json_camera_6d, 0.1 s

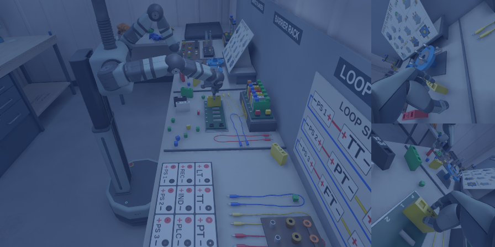R 176 -165 1409, 6 80 59, 3 -59 80, 7, tips 12 26 104, 13 54 105, 5 38 53, -8 36 47. L 43 -340 1613, 7 80 59, -76 43 -49, 33, tips 13 -8 105, 13 -71 105, 5 -36 63, -8 -34 56. Base. Camera 796, -7 -80 -59
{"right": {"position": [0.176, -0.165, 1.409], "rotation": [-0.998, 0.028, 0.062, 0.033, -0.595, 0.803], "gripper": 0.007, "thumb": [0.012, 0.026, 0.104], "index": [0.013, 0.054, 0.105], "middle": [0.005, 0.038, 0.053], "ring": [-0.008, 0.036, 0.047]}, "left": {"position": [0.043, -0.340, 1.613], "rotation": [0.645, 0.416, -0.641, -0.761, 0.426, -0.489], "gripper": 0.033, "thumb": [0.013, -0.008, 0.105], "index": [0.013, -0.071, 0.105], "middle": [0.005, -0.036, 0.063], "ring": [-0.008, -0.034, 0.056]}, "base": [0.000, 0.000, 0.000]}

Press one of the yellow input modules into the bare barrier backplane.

{"right": {"position": [0.174, -0.154, 1.415], "rotation": [-0.998, 0.017, 0.061, 0.040, -0.589, 0.807], "gripper": 0.000, "thumb": [0.017, 0.060, 0.086], "index": [0.020, 0.019, 0.085], "middle": [0.005, 0.038, 0.053], "ring": [-0.008, 0.036, 0.047]}, "left": {"position": [0.044, -0.340, 1.614], "rotation": [0.645, 0.417, -0.640, -0.761, 0.425, -0.490], "gripper": 0.033, "thumb": [0.013, -0.007, 0.105], "index": [0.013, -0.071, 0.105], "middle": [0.005, -0.036, 0.062], "ring": [-0.008, -0.034, 0.056]}, "base": [0.000, 0.000, 0.000]}
